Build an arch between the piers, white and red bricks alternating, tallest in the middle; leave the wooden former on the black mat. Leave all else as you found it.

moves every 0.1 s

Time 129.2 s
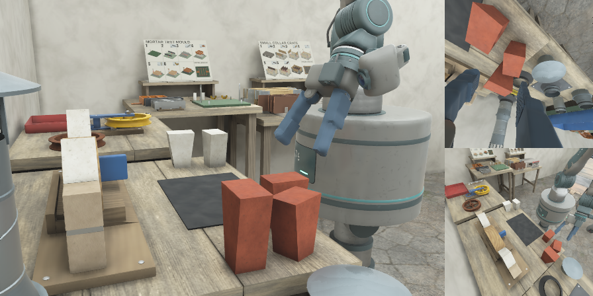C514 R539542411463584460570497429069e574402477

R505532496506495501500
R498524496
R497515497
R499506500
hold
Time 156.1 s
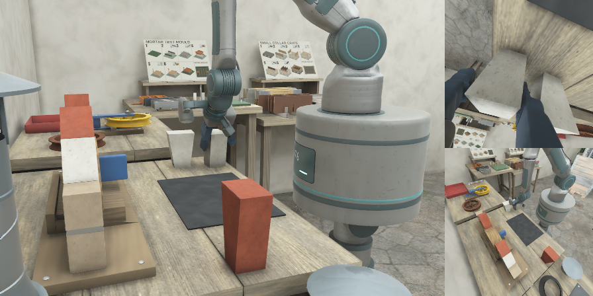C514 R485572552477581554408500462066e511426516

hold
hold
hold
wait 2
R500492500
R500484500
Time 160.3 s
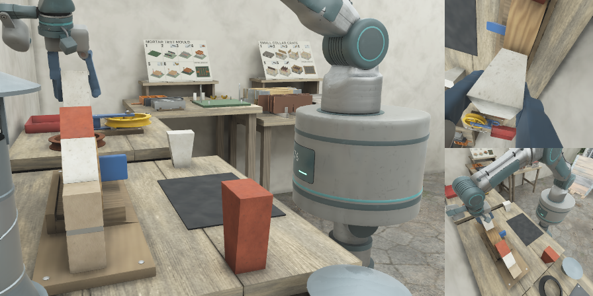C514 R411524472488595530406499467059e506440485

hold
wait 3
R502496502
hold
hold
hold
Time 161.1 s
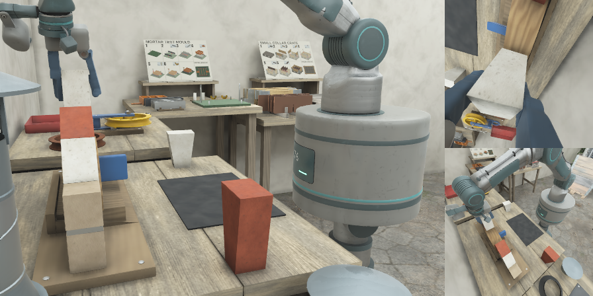C514 R411524472488595530406499467059e506440485

R501501503500500499500
R500506505
R499510506500501499500
R499511505
R501510503
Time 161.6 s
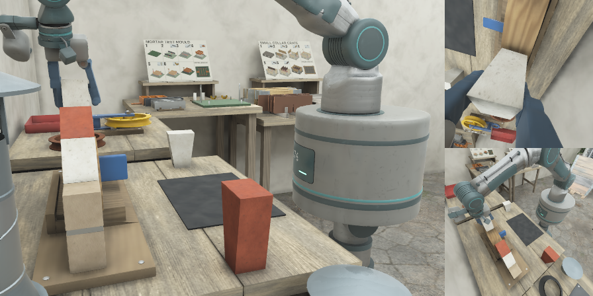C514 R410530474489595530405499468059e504442485

R502507502
R502504503
R500504504
R500504504
hold
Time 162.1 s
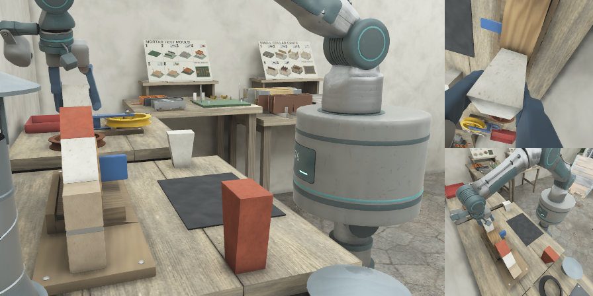C514 R410532473489595531405499468059e503444485

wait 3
R501502504
R501502503
R502502502
hold
R502500502
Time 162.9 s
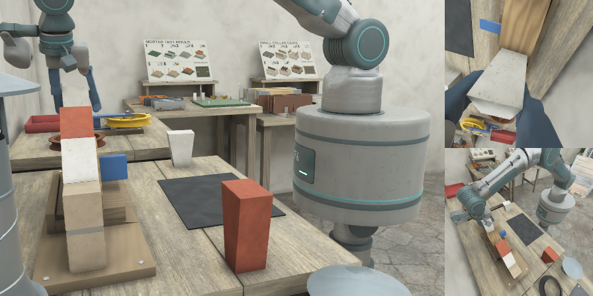C514 R410532473489595531405499468059e503444485

hold
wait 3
R501501503499500500519
hold
hold
hold
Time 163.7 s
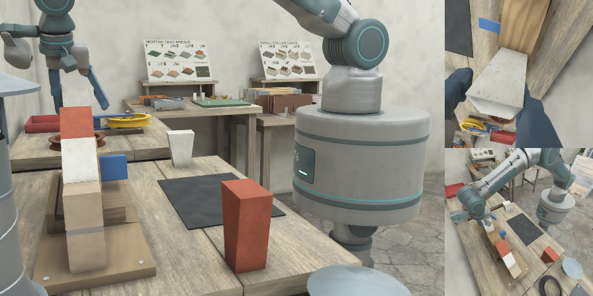C514 R410533473489595530405499468078e503444485

hold
hold
R501494500
R500486498
R500474495
R501464493
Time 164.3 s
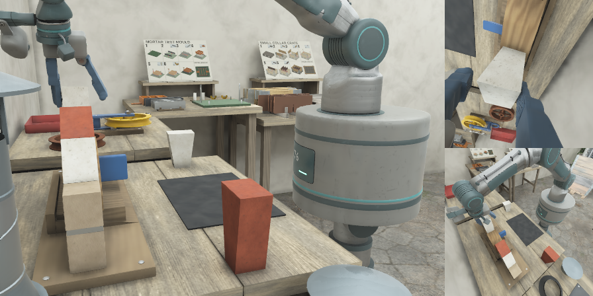C514 R410525472489595530405499468078e504443485

R503458493
R506457496499501501500
R514465509495504502500
R523475523491507504500
R528487533486511507500
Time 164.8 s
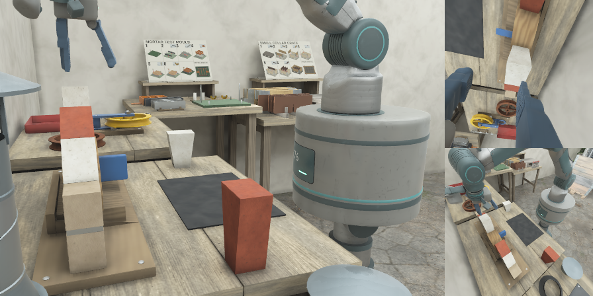C514 R417508476486597521403491476078e513429490

R529496535482515509500
R529503536481517508500
R529507538480518507500
R529509539480519507500
R530510540481520506500
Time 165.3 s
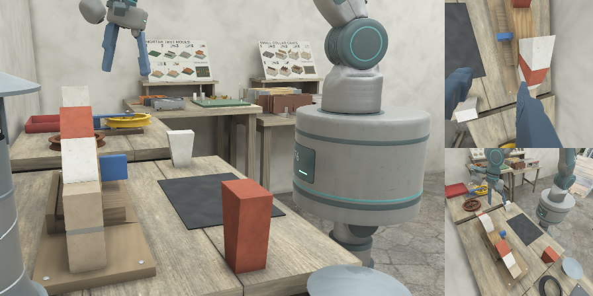C514 R432511496473596492405474516078e533408509

R530511540482519504500
R529512541483519503500
R529513540485519503500
R529515540486519503500
R528515540487519502500
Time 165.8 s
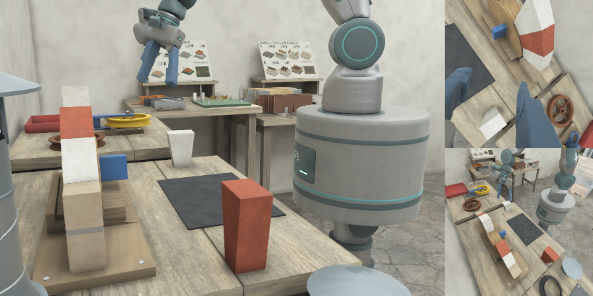C514 R447519519460589476420479556078e545402521

R527516540487519501500
R527517540488519501500
R527519540490520501500
R526520540491520501500
R525522540492520502500
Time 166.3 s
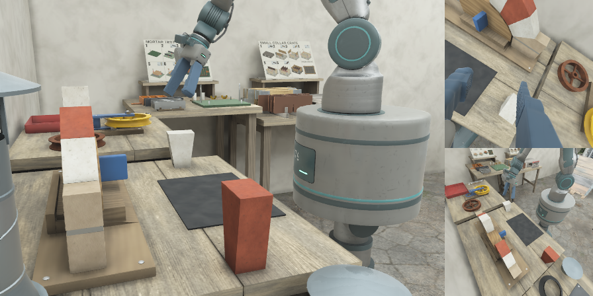C514 R461530542448582474446493584078e547402533

R524524539493520502500
R522527538494519502500
R518531535496517502500
R512535529498513501500
R502535517499508501500
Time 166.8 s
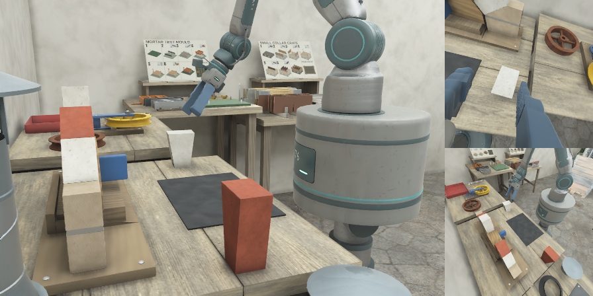C514 R470547561439578484474500597078e541409548

R495532505
R493523499
R495514498
R498506498
hold
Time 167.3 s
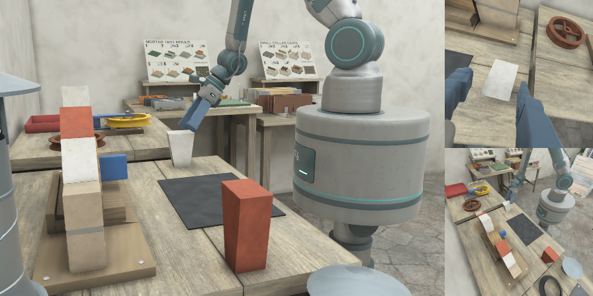C514 R467557561438577485475500597078e531418554

hold
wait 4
R501498497
hold
R501499498
hold
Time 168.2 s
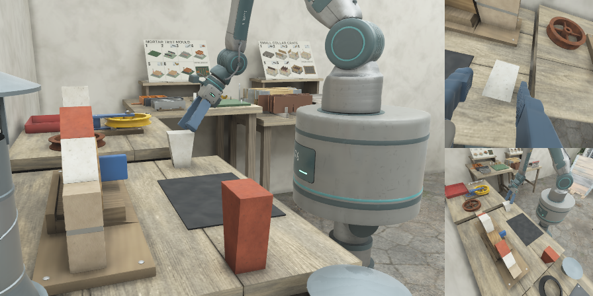C514 R467557561439577485475500597078e531417553

hold
R499504498
R496511497
R493520495
R491525494
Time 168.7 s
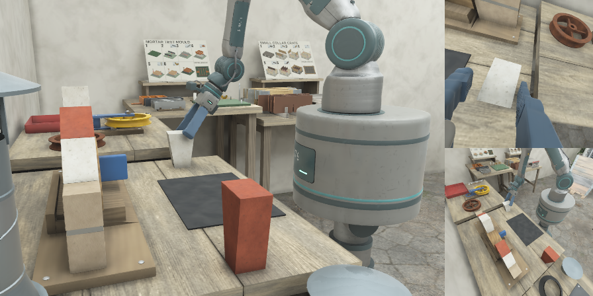C514 R464564559439577485475500597078e527422555

R492521493
R495514494
R498508496500500500500
R499506498
hold
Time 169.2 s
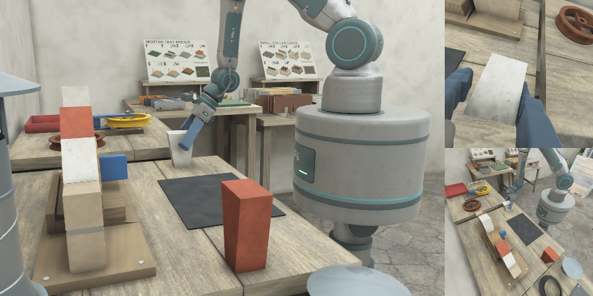C514 R461571558439577484475500597078e519429556

hold
R501499499501500500468
R501499499
R501499499500500500500
hold
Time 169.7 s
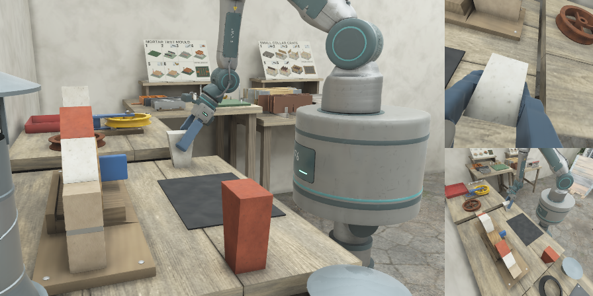C514 R461571557439578485475499597060e519429556

hold
hold
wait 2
R501492499
R501484499
R500469498500499502500
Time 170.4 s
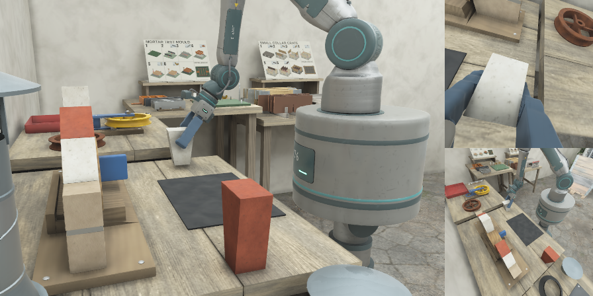C514 R461567557439578485475499597059e521427555

R500456496501499504500
R498448492501497506500
R495446485500494508500
R492447481498492509500
R491448477498490510500
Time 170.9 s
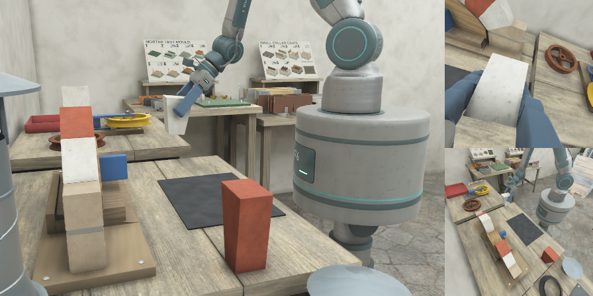C514 R458540550431569479466495594059e536411545

R490449474498488510500
R489450471497486509500
R488452469498485508500
R488454467499484507500
R488456464499483506500
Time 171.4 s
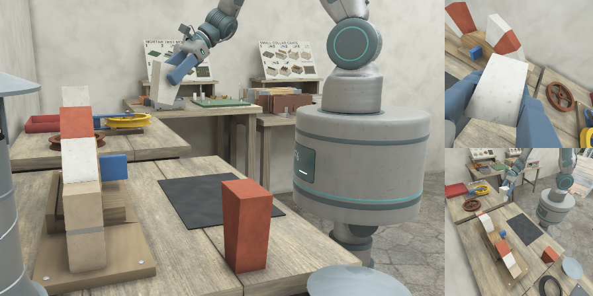C514 R452516534431559458443490581059e548403536

R488457463499483505500
R487460461500482505500
R487462460501481504500
R486465458502480503500
R486467456503480502500
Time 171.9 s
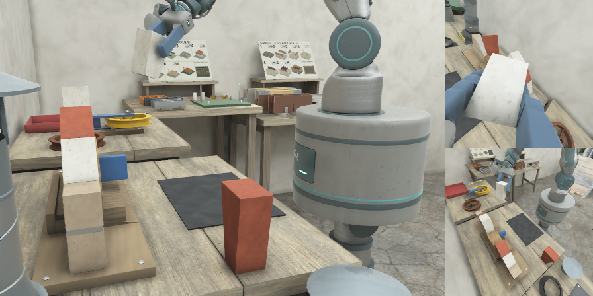C514 R445496512446557438419484556059e550400529

R486471454504480502500
R486475453505480501500
R485479452506480500500
R485484451507481499500
R485489450507482499500
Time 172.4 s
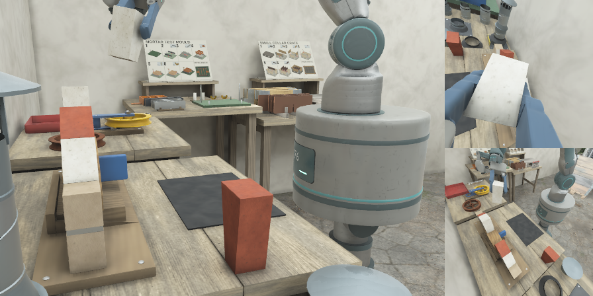C514 R436486486472566430404479519059e542403522

R485494450508482499500
R485501451510483498500
R485507452511485498500
R486513454511486497500
R488518456512488497500
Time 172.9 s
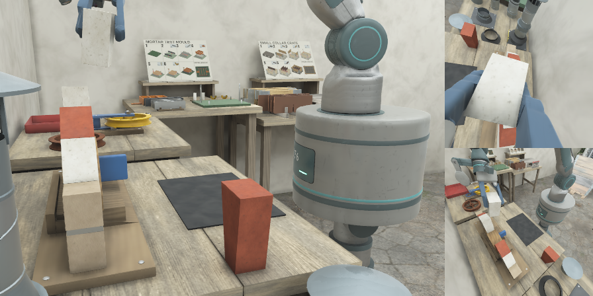C514 R428491459496581441402484485059e524414510

R489526459513490497500
R490531463514491497500
R492537469513492497500
R495540474511494497500
R498540481508497496500
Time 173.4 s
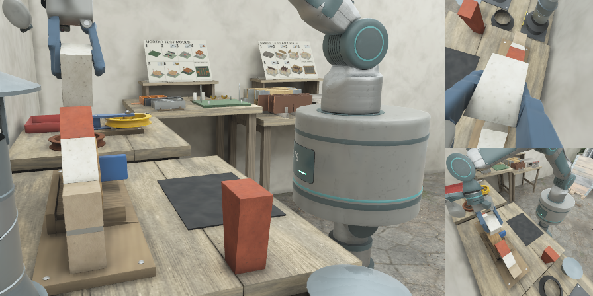C514 R423512441508592462405496468059e508433493

R501536488505498496500
R502526494
R502515499
R502504501
hold
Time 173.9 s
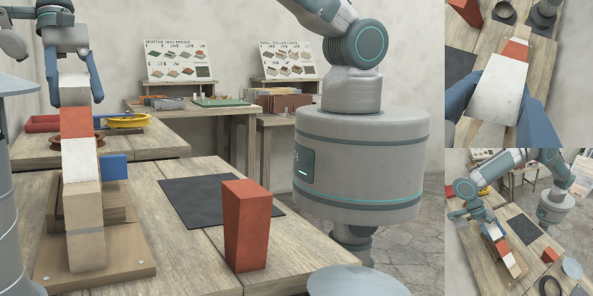C514 R423524438511593465406499467059e504441489

hold
hold
R502497502
hold
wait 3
R501496502501500499500
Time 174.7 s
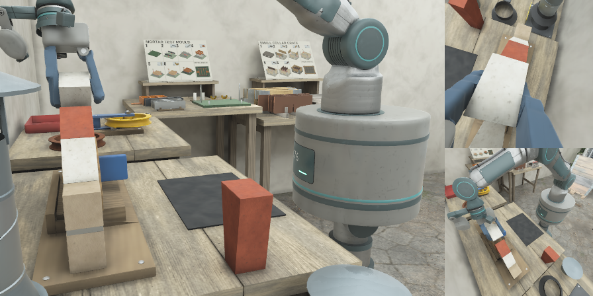C514 R423524438511593465406499467059e504441489

R502496503
hold
hold
hold
hold
R501502501
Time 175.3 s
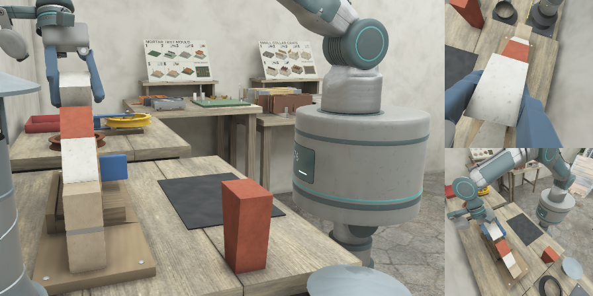C514 R423524438511593466406499467059e504441489

R501507501
R501511500
R501512499500501500500
R502510499
R502505500500500500500
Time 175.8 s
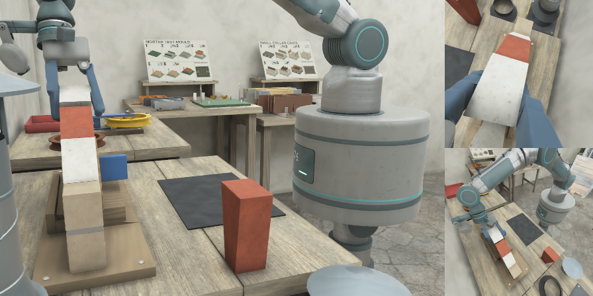C514 R423531438511593465405499468059e503443488

R502503500
R502503500
hold
hold
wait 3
R502501501500500500519
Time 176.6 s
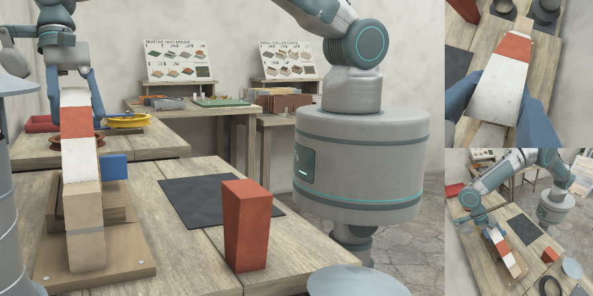C514 R423533437511593465405499467059e502444488

hold
hold
hold
hold
hold
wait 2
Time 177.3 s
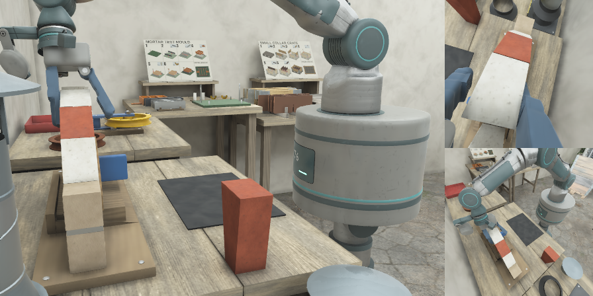C514 R423533437511593465405499467078e502444488

R499493501
R496485502
R496473506
R497463508
R498456510499500501500
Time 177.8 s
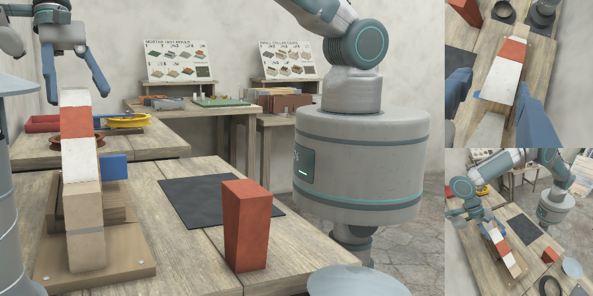C514 R421520439511593465405499467078e503442489

R502457509498500501500
R518463501496499500500
R536474492493498498500
R548487484491498497500
R551500481490499496500
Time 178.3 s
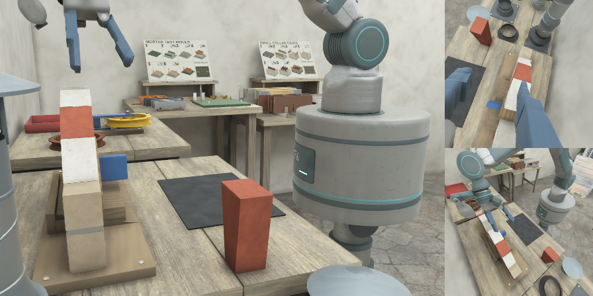C514 R437507436513588455406497466078e514427493

R551509479490499496500
R549512479490500496500
R549514479491501496500
R548516479492501497500
R547518479494501498500
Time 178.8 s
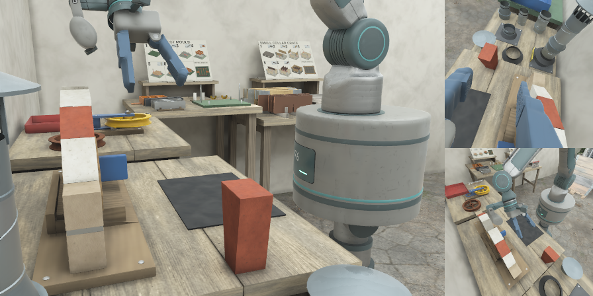C514 R463515424518579441406497467078e526416493

R546519480495501498500
R546521480496501498500
R544523479497501499500
R542525479
R540527479
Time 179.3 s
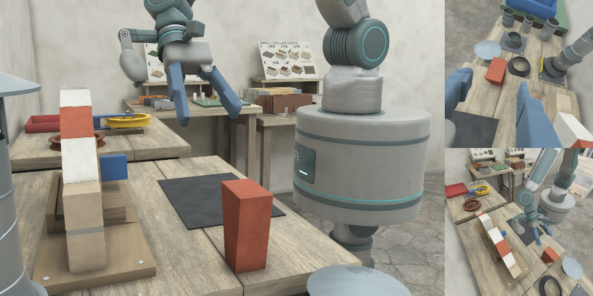C514 R487529412518575436405497469078e533413487

R536531479501499499500
R531534480
R522534483501499499500
R513531487502499499500
R506522491501499499500
